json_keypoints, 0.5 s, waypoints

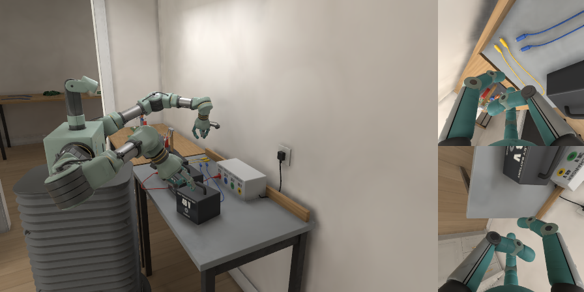R 447 -332 214, 56 10 -82, 81 14 57, 31, tips 0 29 102, 18 11 147, -18 11 147. L 603 367 187, -2 41 -91, 4 -91 -41, 31, tips 0 -28 102, 18 -10 146, -19 -11 147. Base. Camera 355 -1284 685, 20 93 -31, 98 -21 1
{"right": {"points": [379.6, -344.7, 312.6, 426.5, -335.9, 199.5, 468.0, -328.6, 229.0], "thumb": [0.0, 28.6, 102.2], "index": [18.3, 10.7, 146.5], "middle": [-18.5, 10.8, 147.0]}, "left": {"points": [605.2, 317.8, 296.7, 603.7, 343.8, 176.8, 601.7, 390.2, 197.8], "thumb": [0.0, -28.3, 102.5], "index": [18.1, -10.0, 146.4], "middle": [-18.7, -10.8, 146.8]}, "base": [0.0, 0.0, 0.000]}

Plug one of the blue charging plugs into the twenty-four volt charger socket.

{"right": {"points": [379.6, -344.8, 312.6, 426.3, -336.0, 199.4, 468.0, -328.7, 229.0], "thumb": [0.0, 28.4, 101.5], "index": [18.3, 10.6, 146.6], "middle": [-18.2, 10.6, 146.9]}, "left": {"points": [639.8, 317.4, 153.0, 639.3, 343.3, 33.1, 638.5, 389.5, 53.8], "thumb": [0.0, -28.2, 102.5], "index": [18.0, -10.0, 146.4], "middle": [-18.5, -10.8, 146.8]}}
